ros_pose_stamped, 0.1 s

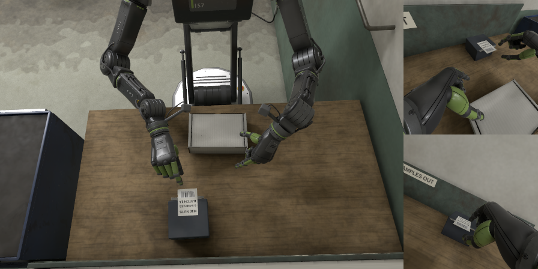R 672 -122 954, 62 31 -72, 75 4 66, 22, tips 15 22 125, 15 74 126, 6 44 74, -10 40 66, -21 39 59. L 589 70 937, -29 -57 -77, -96 21 21, 62, tips 15 6 124, 15 -100 126, 7 -43 75, -10 -40 66, -22 -39 60. Base. Camera 888 -31 1774, -39 -3 -92, 2 100 -4
right_pose: {position: {x: 0.6719, y: -0.1220, z: 0.9543}, orientation: {x: 0.601, y: 0.707, z: 0.343, w: 0.144}}
right_gripper: {position: 0.0218}
right_thumb: {thumb_x: 0.0148, thumb_y: 0.0222, thumb_z: 0.1247}
right_index: {index_x: 0.0151, index_y: 0.0742, index_z: 0.1255}
right_middle: {middle_x: 0.0060, middle_y: 0.0437, middle_z: 0.0743}
right_ring: {ring_x: -0.0097, ring_y: 0.0399, ring_z: 0.0661}
right_little: {little_x: -0.0214, little_y: 0.0395, little_z: 0.0591}
left_pose: {position: {x: 0.5888, y: 0.0696, z: 0.9365}, orientation: {x: 0.616, y: -0.711, z: 0.128, w: 0.314}}
left_gripper: {position: 0.0622}
left_thumb: {thumb_x: 0.0149, thumb_y: 0.0057, thumb_z: 0.1243}
left_index: {index_x: 0.0146, index_y: -0.0996, index_z: 0.1255}
left_middle: {middle_x: 0.0066, middle_y: -0.0433, middle_z: 0.0745}
left_ring: {ring_x: -0.0098, ring_y: -0.0405, ring_z: 0.0662}
left_little: {little_x: -0.0216, little_y: -0.0387, little_z: 0.0597}
base: {forward: 0.0000, left: 0.0000, turn_left: 0.000}

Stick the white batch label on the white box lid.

right_pose: {position: {x: 0.6793, y: -0.1217, z: 0.9505}, orientation: {x: 0.588, y: 0.690, z: 0.369, w: 0.204}}
right_gripper: {position: 0.0153}
right_thumb: {thumb_x: 0.0148, thumb_y: 0.0242, thumb_z: 0.1237}
right_index: {index_x: 0.0151, index_y: 0.0702, index_z: 0.1245}
right_middle: {middle_x: 0.0057, middle_y: 0.0437, middle_z: 0.0737}
right_ring: {ring_x: -0.0098, ring_y: 0.0400, ring_z: 0.0659}
right_little: {little_x: -0.0212, little_y: 0.0395, little_z: 0.0589}
left_pose: {position: {x: 0.5887, y: 0.0696, z: 0.9365}, orientation: {x: 0.618, y: -0.711, z: 0.129, w: 0.311}}
left_gripper: {position: 0.0620}
left_thumb: {thumb_x: 0.0150, thumb_y: 0.0056, thumb_z: 0.1243}
left_index: {index_x: 0.0147, index_y: -0.0995, index_z: 0.1256}
left_ring: {ring_x: -0.0099, ring_y: -0.0398, ring_z: 0.0655}
left_little: {little_x: -0.0214, little_y: -0.0386, little_z: 0.0596}
